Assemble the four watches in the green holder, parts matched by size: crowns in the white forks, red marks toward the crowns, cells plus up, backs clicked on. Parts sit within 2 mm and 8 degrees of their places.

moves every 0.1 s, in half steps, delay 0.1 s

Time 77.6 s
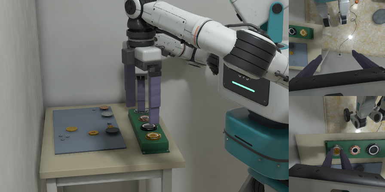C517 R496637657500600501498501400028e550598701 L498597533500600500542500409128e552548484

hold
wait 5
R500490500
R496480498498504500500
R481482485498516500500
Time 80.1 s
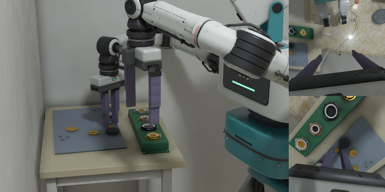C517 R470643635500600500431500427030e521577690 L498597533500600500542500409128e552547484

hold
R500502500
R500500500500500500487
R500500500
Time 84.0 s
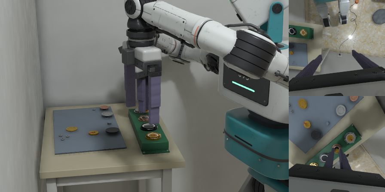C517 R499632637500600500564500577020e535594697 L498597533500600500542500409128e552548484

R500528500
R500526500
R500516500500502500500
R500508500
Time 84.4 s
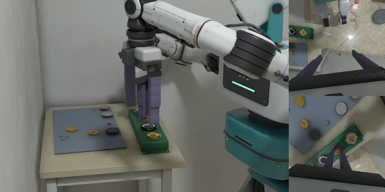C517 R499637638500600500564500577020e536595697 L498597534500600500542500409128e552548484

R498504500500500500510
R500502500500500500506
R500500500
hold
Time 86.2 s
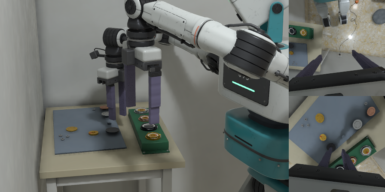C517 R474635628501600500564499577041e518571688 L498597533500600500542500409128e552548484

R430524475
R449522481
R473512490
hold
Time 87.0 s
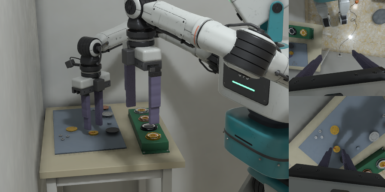C517 R457640622500600500564500577041e508564676 L498597534500600500542500409128e552547484

R500532500e496494494
R500528500e497490492
R500512498e498490494
R500506498
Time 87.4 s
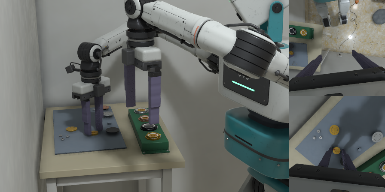C517 R457645622500600500564500577041e507563676 L498597533500600500542500409128e552547484

R500502500
hold
R500500500500500500488
hold
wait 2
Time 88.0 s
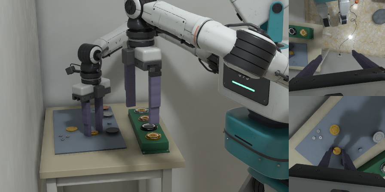C517 R457646622500600500564500577041e507562675 L498597533500600500542500409128e552547484

hold
hold
hold
hold
R500484500
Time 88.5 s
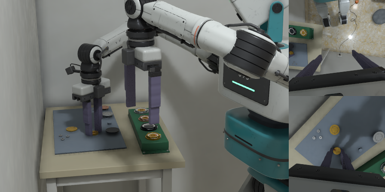C517 R457645622500600500564500577032e507562675 L498597534500600500542500409128e552547484

R502468500500496500500
R510460499500480500500
R522460499500462500500
R532462498500442500500
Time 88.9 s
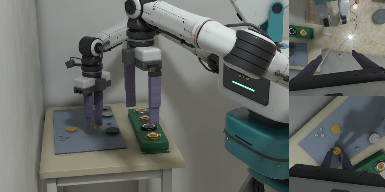C517 R458639621500600500555500583032e508561676 L498597533500600500542500409128e552547484

R542466497500426500500
R550476495500416500500e518516523
R552488495500408498500e516520523
R552496497500404498500e515518519
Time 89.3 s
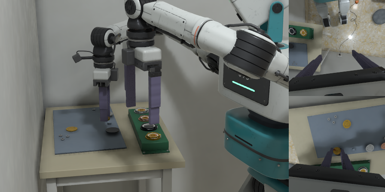C517 R468632621499600500500500600032e513562681 L498597533500600500542500409128e552548484

R554498496500404498500e517516519
R554500496500406500500e515520517
R554500496500406500500e515520517
R554500496500406498500e513518515
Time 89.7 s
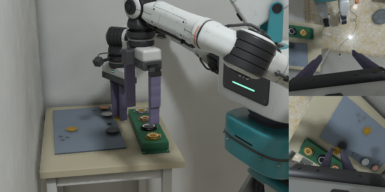C517 R480632620499600500433500574032e516567685 L498597533500600500542500409128e552548484

R554500496500404498500
R554500496500404498500
R554500496500406498500
R548500495500414498500
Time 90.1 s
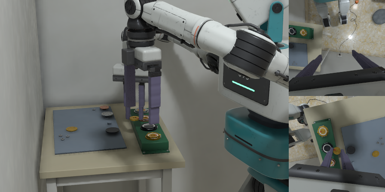C517 R492632619499600500400499510032e519570688 L498597534500600500542500409128e552547484

R542500497500424498500
R534500498500440500500
R526500498500456500500
R514500499500476498500
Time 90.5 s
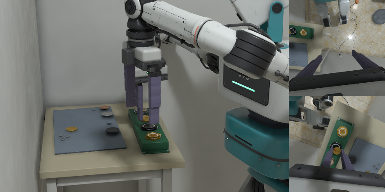C517 R501632618499600500409499458032e521573690 L498597534500600500542500409128e552547484

hold
hold
hold
hold
R500514500
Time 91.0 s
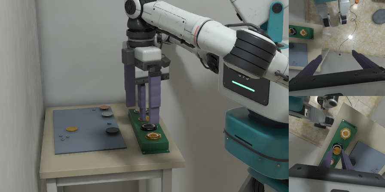C517 R502632618500600500412500452032e522573690 L498597534500600500542500409128e552547484

R500528500500502500500
R500526500
R500516500
R500508500
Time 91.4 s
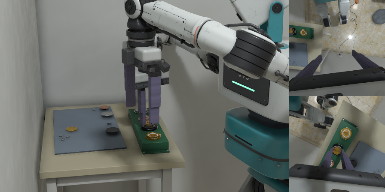C517 R502636618500600500412500453032e522574690 L498597534500600500542500409128e552547484

R500504500500500500507
R500502500
hold
hold
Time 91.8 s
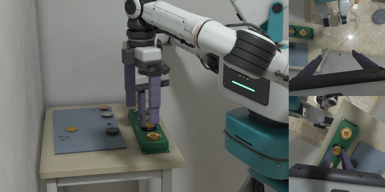C517 R502637618500600500412500453032e522574691 L498597533500600500542500409128e552547484

hold
hold
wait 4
R500490500
R496480500500498500500
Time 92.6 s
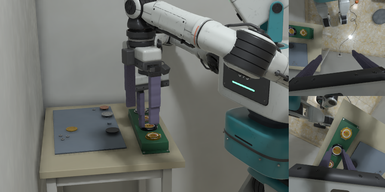C517 R502637618500600500412500453039e522574691 L498597533500600500542500409128e552547484

R478482499500492500500
R454490499500486500481e485490487
R428496499500480500500e479484483
R408498500500474500500
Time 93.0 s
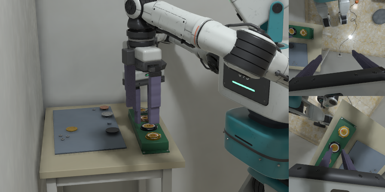C517 R497634618500600500415500448039e520572689 L498597533500600500542500409128e552548484

R394500499500470502500
R386504498500466502500
R382508498500466502500
R382512498500466502500
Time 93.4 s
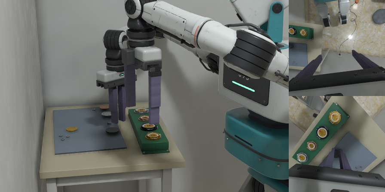C517 R475634618501600500429501430020e513565682 L498597534500600500542500409128e552548484

R382516498500466502500
R384518498500466502500e455472429
R390518499500468504500e459472423
R402514499500472504500e463488427
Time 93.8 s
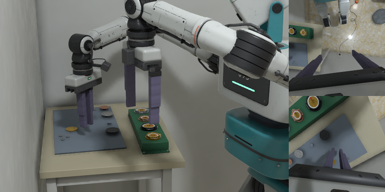C517 R449637617502600500449501414020e502559667 L498597534500600500542500409128e552547484

R424512499500478502500e468504442
R444510498500484502500
R470504500500492504500
hold
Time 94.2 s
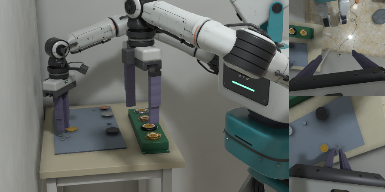C517 R431640617501600500465501406020e495558653 L498597534500600500542500409128e552547484

hold
R500500500500500500500
hold
hold
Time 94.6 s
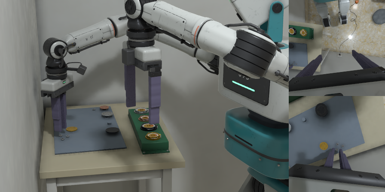C517 R430640617500600500466500406020e495559653 L498597534500600500542500409128e552547484

R498514500
R498528500
R500526502
R500516500
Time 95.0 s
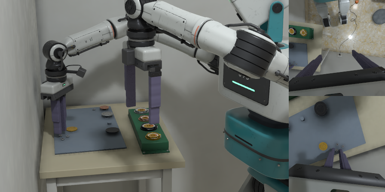C517 R430643617500600500466500406020e494560653 L498597533500600500542500409128e552547484

R500508500
R500504500
R500502500
R500502500500500500489
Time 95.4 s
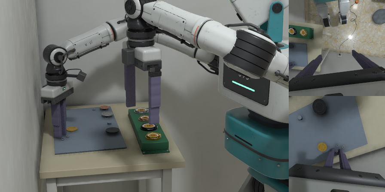C517 R430645617500600500466500406020e494561653 L498597533500600500542500409128e552547484

hold
hold
hold
hold
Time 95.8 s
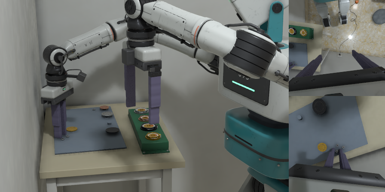C517 R430646617500600500466500406011e494561653 L498597533500600500542500409128e552547484

hold
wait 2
R500484500
R504468500
R524460500500498500500
